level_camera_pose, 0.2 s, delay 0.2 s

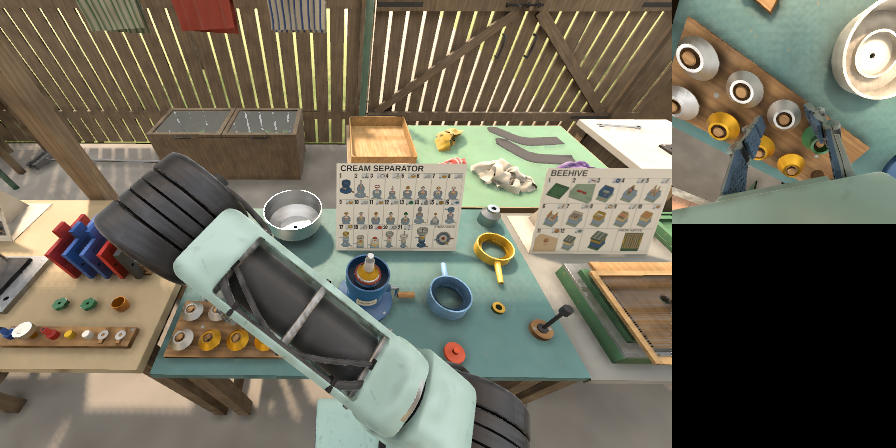R -264 731 363, 0 100 0, 64 0 77, 70. Base. Camera 766, 0 73 69, 100 0 0
R434683341500600500564500577070 B500500500

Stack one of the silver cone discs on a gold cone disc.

R434684341500600500564500577070
